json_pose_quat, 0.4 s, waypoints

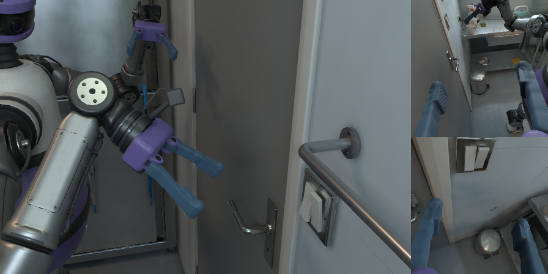R 387 -484 1219, 71 -41 -57, -50 -87 0, 100. L 383 79 1297, -7 -95 -32, -99 2 17, 100. Camera 263 -1001 1541, 21 88 -41, 97 -24 0
{"right": {"position": [0.387, -0.484, 1.219], "rotation": [0.119, 0.856, -0.228, 0.449], "gripper": 0.100}, "left": {"position": [0.383, 0.079, 1.297], "rotation": [0.462, 0.604, -0.542, 0.358], "gripper": 0.100}}

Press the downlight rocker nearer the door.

{"right": {"position": [0.383, -0.483, 1.218], "rotation": [0.120, 0.856, -0.229, 0.447]}}
